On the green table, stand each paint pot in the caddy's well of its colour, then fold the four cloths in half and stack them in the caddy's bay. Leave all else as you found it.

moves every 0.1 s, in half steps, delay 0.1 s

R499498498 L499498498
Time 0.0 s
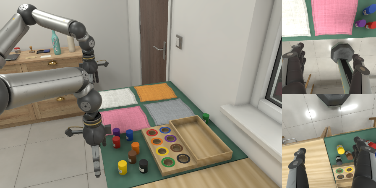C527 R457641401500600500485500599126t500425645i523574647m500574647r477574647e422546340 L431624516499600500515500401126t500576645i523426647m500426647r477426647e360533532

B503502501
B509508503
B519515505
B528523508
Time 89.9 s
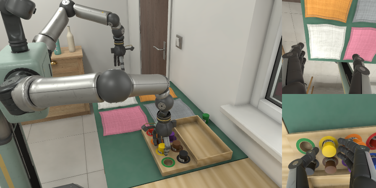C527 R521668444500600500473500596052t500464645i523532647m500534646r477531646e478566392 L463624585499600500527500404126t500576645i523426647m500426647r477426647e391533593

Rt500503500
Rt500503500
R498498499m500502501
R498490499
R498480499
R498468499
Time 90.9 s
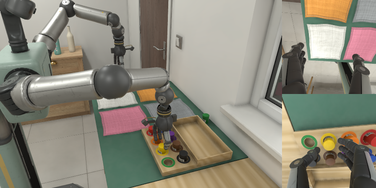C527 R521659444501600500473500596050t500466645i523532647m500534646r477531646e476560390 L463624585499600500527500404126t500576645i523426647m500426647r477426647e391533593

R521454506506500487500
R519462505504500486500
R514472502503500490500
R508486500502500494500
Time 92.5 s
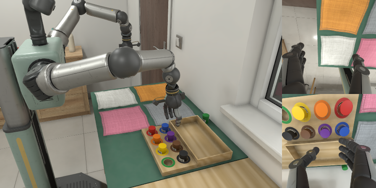C527 R538649474512599503473500596054t500464645i523535647m500535647r477535646e484556412 L474625613499600500527500404126t500576645i523426647m500426647r477426647e401534618

B530539500
B524532500
R497498495 B517522500
B508510500
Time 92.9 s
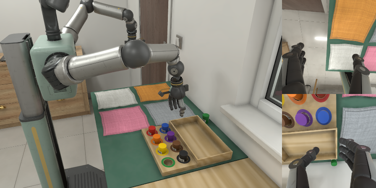C527 R546649494512599503473500596054t500464645i523535647m500535647r477535646e493556435 L482625633499600499527500404126t500576645i523426647m500426647r477426647e409533641

hold
hold
hold
hold
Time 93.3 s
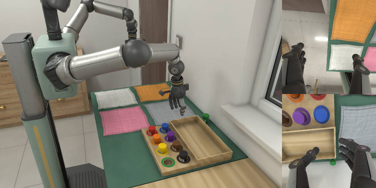C527 R545649493512599504473500596054t500464645i523535647m500535647r477535646e493556435 L482624632499600500527500404126t500576645i523426647m500426647r477426647e409533641

hold
hold
hold
hold
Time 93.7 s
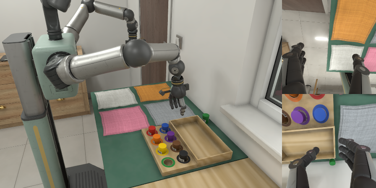C527 R546649494512599503473500596054t500464645i523535647m500535647r477535646e493556436 L482624633499600500527500404126t500576645i523426647m500426647r477426647e410533641

hold
hold
hold
hold
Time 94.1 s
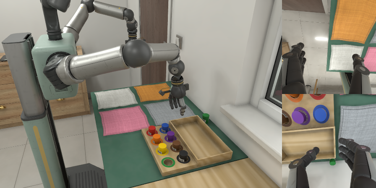C527 R546649494512599503473500596054t500464645i523535647m500535647r477535646e493556436 L482624633499600500527500404126t500576645i523426647m500426647r477426647e410533641

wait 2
R500498500
R512500503501500498500
R527504509501500496500
R545508516501500496500
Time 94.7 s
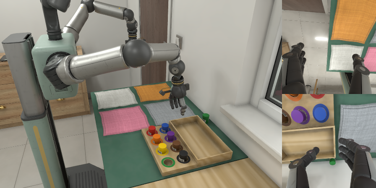C527 R547649494512599504473500596054t500464645i523535647m500535647r477535646e494556436 L482624633499600500527500404126t500576645i523426647m500426647r477426647e410533641

R558510522502500494500
R562510523502500492500
R562510523502500492500
R564510523502500492500
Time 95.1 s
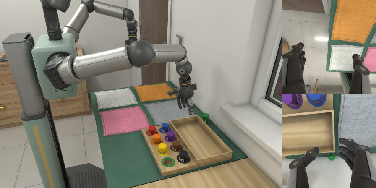C527 R561651499517599505473500596054t500464645i523535647m500535647r477535646e498560448 L482624633499600500527500404126t500576645i523426647m500426647r477426647e410533641

R563510521502500492500
R559512520502500492500
R554512521502500492500
R541514515
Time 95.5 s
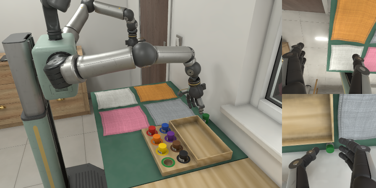C527 R573654504521598506473500596054t500464645i523535647m500535647r477535646e500564457 L482624633499600500527500404126t500576645i523426647m500426647r477426647e410533641

R527516507
R520516503
R515516504
R514512504
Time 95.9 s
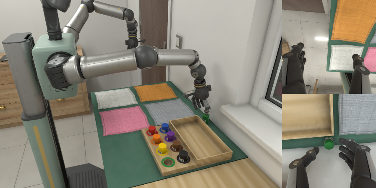C527 R582658507522597506473500596054t500464645i523535647m500535647r477535646e500571468 L482624633499600500527500404126t500576645i523426647m500426647r477426647e410533641

R508510500501500498500
R502504501
hold
hold
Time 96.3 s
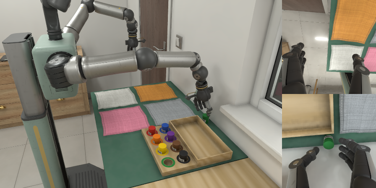C527 R584660507523597506473500596054t500464645i523535647m500535647r477535646e500573471 L482624633499600500527500404126t500576645i523426647m500426647r477426647e410533641

hold
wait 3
R495498495
hold
hold
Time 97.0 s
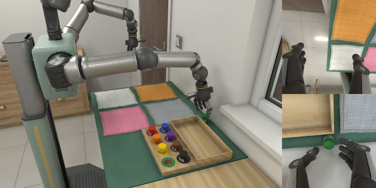C527 R584660507523597506473500596054t500464645i523535647m500535647r477535646e501573470 L482624633499600500527500404126t500576645i523426647m500426647r477426647e410533641

hold
R499504498
R502512499
R504520499
R504524499
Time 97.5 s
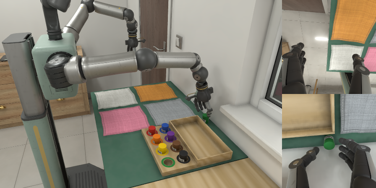C527 R585662507523597506473500596054t500464645i523535647m500535647r477535646e501575472 L482624633499600500527500404126t500576645i523426647m500426647r477426647e410533641

R504524499
R501524498
R499520498
R497516497
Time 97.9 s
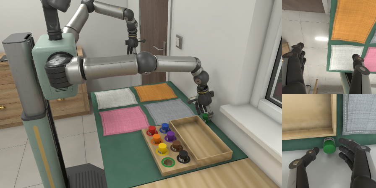C527 R586667507523597506473500596054t500464645i523535647m500535647r477535646e500579475 L482624633499600500527500404126t500576645i523426647m500426647r477426647e410533641

hold
hold
hold
hold
Rt500502500i500498500m500498500r500499500
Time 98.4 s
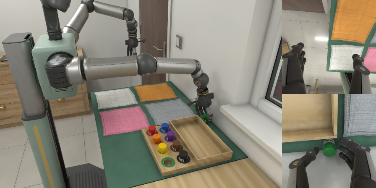C527 R586669507523597506473500596054t500464645i523535647m500535647r477535646e500581475 L482624633499600500527500404126t500576645i523426647m500426647r477426647e410533641

Rt500505500i500495500m500495500r500495500
hold
Rt500505500i500495500m500495500r500495500
Rt500505500i500495500m500495500r500495500
Rt500505500i500495500m500495500r500495500
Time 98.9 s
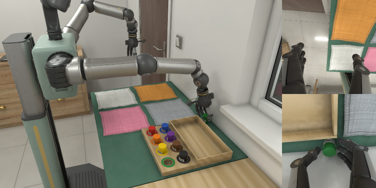C527 R586669507523597506473500596044t500468645i523530647m500530647r477530646e500581475 L482624633499600500527500404126t500576645i523426647m500426647r477426647e410533641

Rt500505500i500495500m500495500r500495500
Rt500505500i500495500m500495500r500495500
Rt500505500i500495500m500495500r500495500
Rt500501500i500495500m500499500r500495500
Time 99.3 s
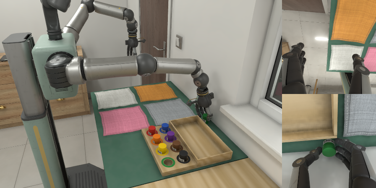C527 R586669507523597506473500596034t500473645i523523647m500525647r477524646e500581475 L482624633499600500527500404126t500576645i523426647m500426647r477426647e410533641

Ri500495500r500495500
Rt500499500i500495500r500495501
Ri500495500r500495501
Ri500494500r500495500
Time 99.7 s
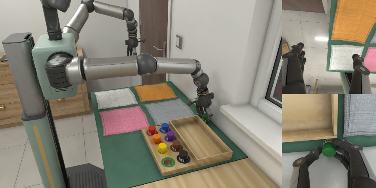C527 R586669507523597506473500596035t500473645i523518647m500526647r477519647e500581475 L482624633499600500527500404126t500576645i523426647m500426647r477426647e410533641

Ri500494500r500494500
Ri500494500r500493500
Ri500494500
Ri500494500r500493500
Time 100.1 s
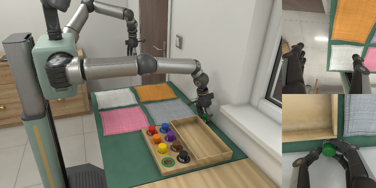C527 R586669507523597506473500596035t500473645i523512647m500525647r477512647e500581475 L482624633499600500527500404126t500576645i523426647m500426647r477426647e410533641

Ri500494500r500498499
Rt500503499i500499499m500498499r500497498
Rt500507498i500499499m500497499r500496498
Rt500511497i500498498m500495499r500495498
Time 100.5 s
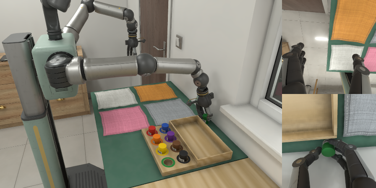C527 R586669507523597506473500596035t500472645i523508647m500524646r477510647e500581475 L482624633499600500527500404126t500576645i523426647m500426647r477426647e410533641

Rt500508498m500497500
Rm500496499
Rt500507498
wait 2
R495486497
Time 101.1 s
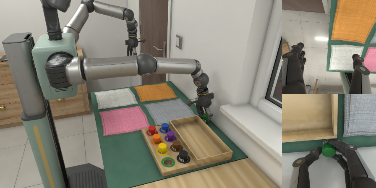C527 R586669507523597506473500596033t500474645i523508646m500524646r477510647e500581475 L482624633499600500527500404126t500576645i523426647m500426647r477426647e410533641

R495472497
R495454497
R493444496
R488442491t500509498m500495499r500495498
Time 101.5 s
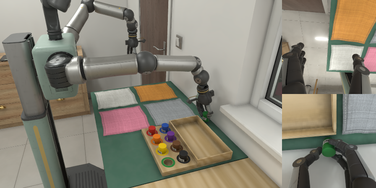C527 R586664507523597506473500596033t500474645i523508646m500524646r477510647e500577474 L482624633499600500527500404126t500576645i523426647m500426647r477426647e410533641

R482448481i500497499r500494498
R473460462t500510498
R460474442
R448486430m500494499e491468396
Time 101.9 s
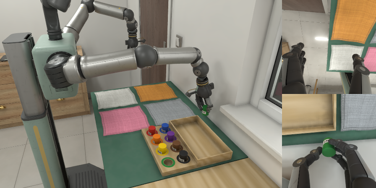C527 R582652502523597506473500596032t500474645i523508646m500524647r477510647e500566458 L482624633499600500527500404126t500576645i523426647m500426647r477426647e410533641

R442494424e484476396
R440496422e479484401
R442498424e474488410
R442498424e469494413
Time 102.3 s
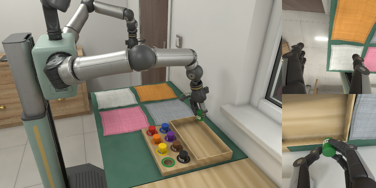C527 R569651485523597506473500596032t500474645i523508646m500524647r477510647e494561434 L482624633499600500527500404126t500576645i523426647m500426647r477426647e410533641

R442498424
R442498424
R442498424
R444498425
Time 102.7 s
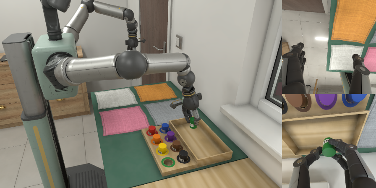C527 R558652471523597507473500596032t500474645i523508646m500524647r477510647e488561419 L482624633499600500527500404126t500576645i523426647m500426647r477426647e410533641

R442498422
R440498422
R442498424e444516437
R443498427e438518438
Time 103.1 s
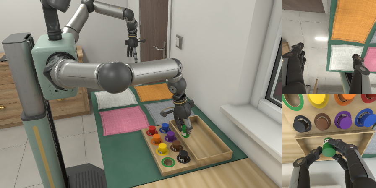C527 R546651454523597507473500596032t500474645i523508646m500524647r477510647e475565401 L482624633499600500527500404126t500576645i523426647m500426647r477426647e410533641

R443498427e435526441
R442498424
R443500427
R451508437
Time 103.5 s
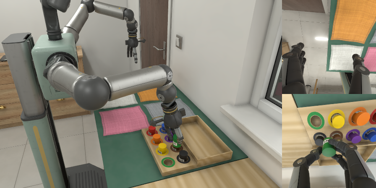C527 R533652438523597507473499596032t500474645i523508646m500524647r477510647e460571388 L482624633499600500527500404126t500576645i523426647m500426647r477426647e410534641

R460518450
R473524468
R486528484
R493528494
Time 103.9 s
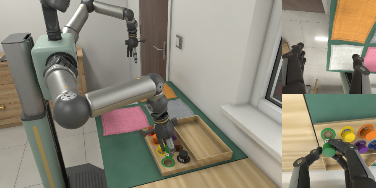C527 R524655427523597507473499596032t500474645i523508646m500524647r477510647e448580381 L482624633499600500527500404126t500576645i523426647m500426647r477426647e410533641

R496528499
R498522501498500499500
R498516501t500509497i500498500m500493498
hold
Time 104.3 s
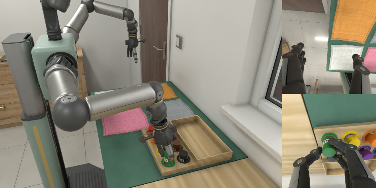C527 R524662426523597506473500596032t500474645i523508646m500524647r477510647e448581381 L482624633499600500527500404126t500576645i523426647m500426647r477426647e410533641

hold
hold
hold
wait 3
R499498504
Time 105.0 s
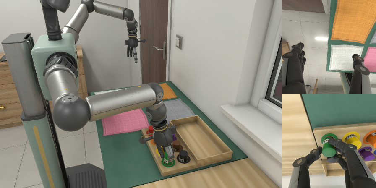C527 R524663426523597506473500596032t500474645i523508647m500524647r477510647e448581381 L482624633499600500527500404126t500576645i523426647m500426647r477426647e410533641

hold
hold
R498496499
hold
R498498501
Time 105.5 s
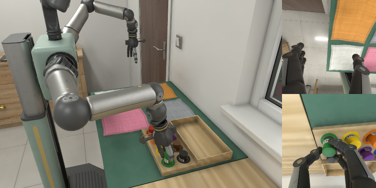C527 R524663426523597506473500596032t500474645i523508647m500524647r477510647e449581381 L482624633499600500527500404126t500576645i523426647m500426647r477426647e410533641

R497502503
R497504505
R497504503
R498506501
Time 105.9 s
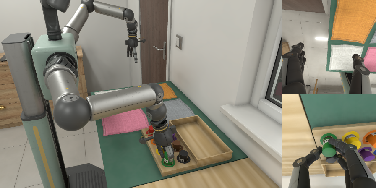C527 R524664427523597506473500596032t500474645i523508647m500524647r477510647e449581381 L482624633499600500527500404126t500576645i523426647m500426647r477426647e410533641

R498510499
R498512499
R498512501
R498510501
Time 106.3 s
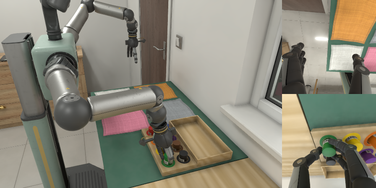C527 R524666427523597506473500596032t500474645i523508647m500524647r477510647e449581381 L482624633499600500527500404126t500576645i523426647m500426647r477426647e410533641

R498506501
hold
hold
R498498499
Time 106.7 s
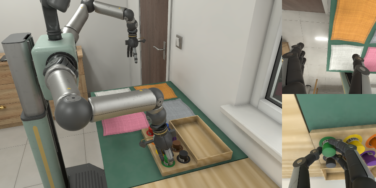C527 R524668427523597506473500596032t500474645i523508647m500524647r477510647e449581381 L482624633499600500527500404126t500576645i523426647m500426647r477426647e410533641

Ri500498498m500493497r500495498
hold
hold
hold
Rt500506498i500499500m500495499r500497499
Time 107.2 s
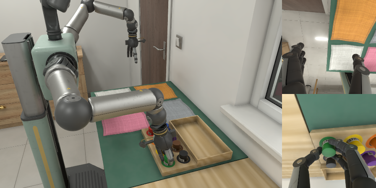C527 R524668427523597506473500596032t500474645i523508646m500524646r477510647e449581381 L482624633499600500527500404126t500576645i523426647m500426647r477426647e410533641

hold
Rt500507498
Rt500506498i500499500m500496499r500498499
Rt500502500i500499500m500498500r500499500
Rt500499500i500501500m500500499r500500499
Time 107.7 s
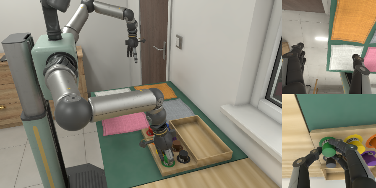C527 R524668427523597506473500596033t500474645i523508646m500524646r477510647e449581381 L482624633499600500527500404126t500576645i523426647m500426647r477426647e410533641

Rm500501500r500501500
Rt500499500i500502500
Rt500499500m500501500r500501500
R498498501t500497500i500504500m500503500r500503500
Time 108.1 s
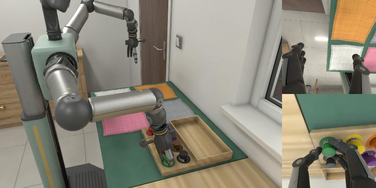C527 R524668427523597506473500596036t500472645i523509646m500526646r477512647e449581381 L482624633499600500527500404126t500576645i523426647m500426647r477426647e410533641

Rt500494500i500510500m500506500r500509500
Rt500491500i500519500m500510500r500516499
Ri500521500r500520499
Rt500496500i500515500m500505500r500514499
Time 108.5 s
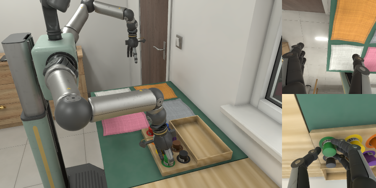C527 R524668427523597506473500596045t500468645i523517646m500531646r477519647e449581381 L482624633499600500527500404126t500576645i523426647m500426647r477426647e410533641

Rt500499500i500507500m500501500r500507500
Rt500501500r500501500
Rt500502500
Rt500503500m500500501
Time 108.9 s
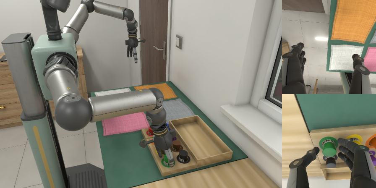C527 R524668427523597506473500596051t500466645i523531646m500535647r477532646e449581381 L482624633499600500527500404126t500576645i523426647m500426647r477426647e410533641

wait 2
R498490499
R496480499
R494468500
R494462500m500498499
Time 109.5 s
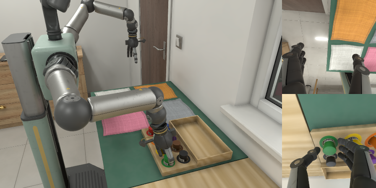C527 R524666427523597506473500596050t500467645i523531646m500535647r477532646e449581381 L482624633499600500527500404126t500576645i523426647m500426647r477426647e410533641

R494460500
R490460506499498502500m500497499
R484460514498492506500m500498500
R482462522498486508500
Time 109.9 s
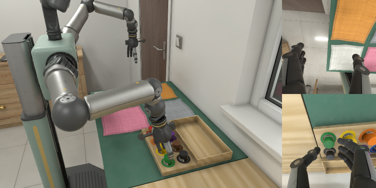C527 R522657428522597506472500596048t500467645i523531646m500533646r477532646e448580381 L482624633499600500527500404126t500576645i523426647m500426647r477426647e410533641

R482470522498488506500
R485478519499492504500
R489488510499494504500
R495496503499498502500
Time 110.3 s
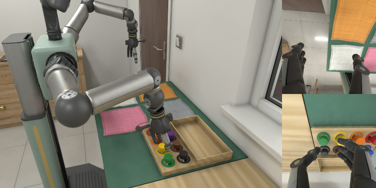C527 R519652432518598507465500593047t500467645i523531646m500532646r477532646e450578382 L482624633499600500527500404126t500576645i523426647m500426647r477426647e410533641

R498498499
hold
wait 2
L495498505500498500500
L491496510501496498500
